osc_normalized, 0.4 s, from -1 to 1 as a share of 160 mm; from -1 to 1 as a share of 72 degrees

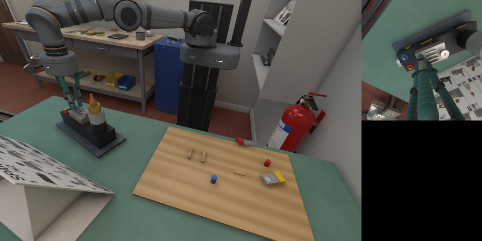R 550 -409 118, 0 0 -100, -2 100 0, 22. Base. Camera 1008 124 507, -78 -16 -60, -26 96 8

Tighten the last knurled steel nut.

[-0.001, 0.003, -0.001, 0.005, 0.000, -0.601, 0.50, 0.000, 0.000, 0.000]
